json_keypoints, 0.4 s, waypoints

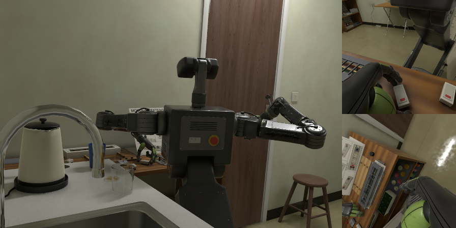R 238 -333 242, 14 95 -29, 50 -32 -81, 96, tips 15 -12 123, 21 106 124, 4 106 125, -13 107 122, -28 104 102. L 364 168 23, -48 26 -84, 50 87 -1, 58, tips 15 -10 124, 23 -83 125, 6 -83 125, -10 -41 64, -21 -39 57. Base. Camera -1381 457 534, 96 -23 -14, -22 -97 6
{"right": {"points": [221.3, -446.2, 277.1, 209.5, -314.0, 289.1, 267.3, -351.2, 195.6], "thumb": [15.0, -12.1, 123.1], "index": [21.1, 105.7, 124.2], "middle": [4.0, 106.4, 125.3], "ring": [-12.5, 106.7, 121.6], "little": [-28.1, 104.4, 102.2]}, "left": {"points": [422.1, 136.6, 123.1, 383.6, 201.6, 22.1, 345.0, 134.1, 23.2], "thumb": [14.9, -10.3, 124.2], "index": [23.2, -83.0, 125.0], "middle": [6.2, -83.2, 125.5], "ring": [-9.7, -40.6, 63.9], "little": [-21.2, -39.1, 57.2]}, "base": [0.0, 0.0, 0.000]}

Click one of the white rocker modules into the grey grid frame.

{"right": {"points": [221.2, -446.0, 277.3, 209.3, -313.8, 289.2, 267.1, -351.1, 195.8], "thumb": [14.9, -12.0, 123.1], "index": [21.1, 105.6, 124.2], "middle": [3.9, 106.3, 125.3], "ring": [-12.6, 106.7, 121.6], "little": [-28.2, 104.3, 102.2]}, "left": {"points": [422.4, 136.3, 152.0, 384.0, 201.2, 50.9, 345.5, 133.8, 52.1], "thumb": [14.6, -9.6, 124.2], "index": [23.2, -82.8, 125.0], "middle": [6.2, -83.1, 125.5], "ring": [-9.7, -40.7, 65.6], "little": [-20.6, -38.8, 58.9]}, "base": [0.1, 0.1, 0.000]}
